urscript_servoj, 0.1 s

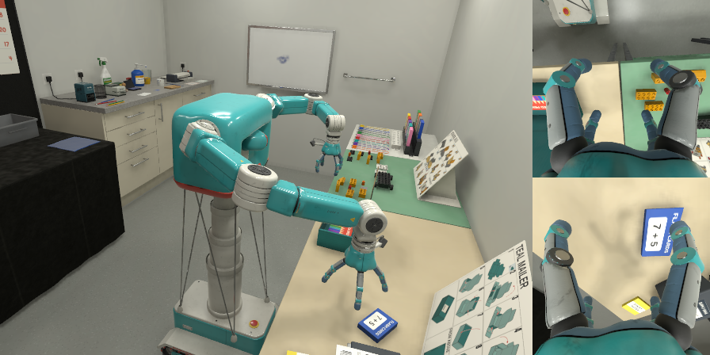R joints 74 56 -79 65 94 -77 103, 567 -374 884, -1 1 -100, 19 -98 -1, 126, tips 0 -81 119, 79 0 119, 0 80 119, -80 0 119. L joints 59 74 -59 124 86 -88 15, 374 300 932, 0 1 -100, -67 75 1, 100, tips 0 57 123, 57 0 123, 0 -56 123, -57 0 123. Torso joints 447. Base. Camera 544 -1134 1511, -28 87 -41, 94 33 5
servoj([1.2929, 0.9731, -1.3761, 1.1340, 1.6455, -1.3508, 1.7930]) # right
rq_move(0) # right
set_thumb([0.000, -0.081, 0.119]) # right
set_index([0.079, 0.000, 0.119]) # right
set_middle([0.000, 0.080, 0.119]) # right
set_ring([-0.080, 0.000, 0.119]) # right
servoj([1.0358, 1.2881, -1.0228, 2.1697, 1.4951, -1.5334, 0.2537]) # left
rq_move(54) # left
set_thumb([0.000, 0.057, 0.123]) # left
set_index([0.057, 0.000, 0.123]) # left
set_middle([0.000, -0.056, 0.123]) # left
set_ring([-0.057, 0.000, 0.123]) # left
set_torso([0.447])
set_base([0.000, 0.000, 0.0000])

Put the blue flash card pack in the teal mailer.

servoj([1.2891, 0.9590, -1.3689, 1.0611, 1.6502, -1.3569, 1.7559]) # right
set_middle([0.000, 0.081, 0.118]) # right
set_ring([-0.081, 0.000, 0.119]) # right
set_middle([0.000, -0.057, 0.123]) # left
set_base([0.000, 0.000, -0.0001])
